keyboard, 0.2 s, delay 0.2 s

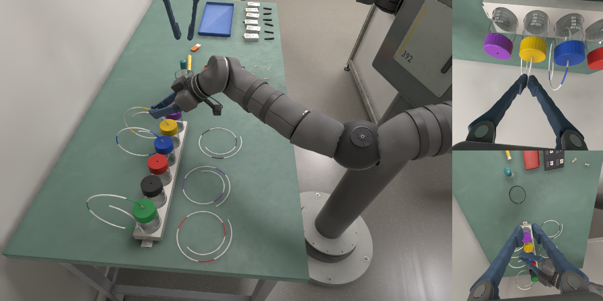R -112 397 780, 0 100 0, 100 0 -7, 20. L -186 534 584, -77 63 14, -18 0 -98, 1. Camera 1490, 3 77 64, 100 -3 0

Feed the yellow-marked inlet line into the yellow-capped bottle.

L> d7 f9 s1 i1 j7 x1
